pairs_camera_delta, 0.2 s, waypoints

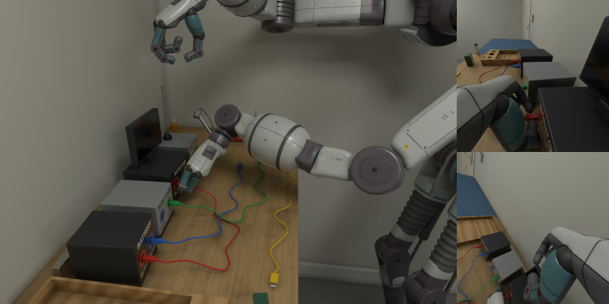R -121 -222 873, 4 90 44, -93 19 -32, 11, tips 24 36 133, 26 80 135, 9 54 92. L -143 106 1064, -54 73 43, 12 -44 89, 8, tips 24 -38 133, 26 -78 136, 9 -55 90. Base. Camera 594, -3 -90 -43

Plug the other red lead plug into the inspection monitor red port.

R: position x=+0 y=+0 z=+0 grip=+1 thumb thumb_x=+0 thumb_y=-1 thumb_z=+0 index index_x=+0 index_y=+0 index_z=-1 middle middle_x=+0 middle_y=+0 middle_z=+0 | L: position x=+2 y=+4 z=+0 grip=-1 thumb thumb_x=+0 thumb_y=+0 thumb_z=+0 index index_x=+0 index_y=+0 index_z=+0 middle middle_x=+0 middle_y=+0 middle_z=+2 | base forward=+0 left=+0 turn_left=+0.0
